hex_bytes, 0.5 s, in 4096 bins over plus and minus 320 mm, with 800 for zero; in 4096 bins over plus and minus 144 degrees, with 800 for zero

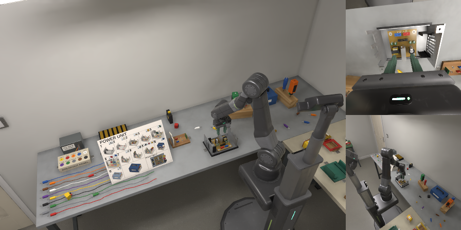R 226 1352 1285, 0 100 0, -94 0 -35, 38. Base. Camera 1470, -5 67 74, 100 8 0

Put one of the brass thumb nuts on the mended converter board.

8456117997FF7FF7F9A84800800800
